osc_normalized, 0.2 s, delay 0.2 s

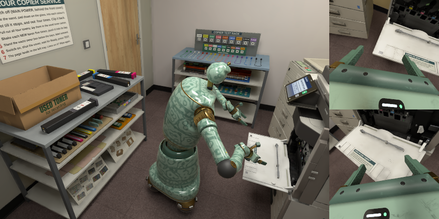R 545 -183 663, 70 40 -59, 50 -87 0, 110. L 546 262 666, 80 -11 -58, -13 -99 0, 110. Base. Camera 73 -1276 1629, -12 85 -50, 99 14 0

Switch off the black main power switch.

[0.000, 0.000, 0.000, 0.000, 0.000, 0.000, -1.00, 0.000, 0.000, 0.000, 0.000, 0.000, 0.000, -1.00, 0.120, 0.111, -0.060]
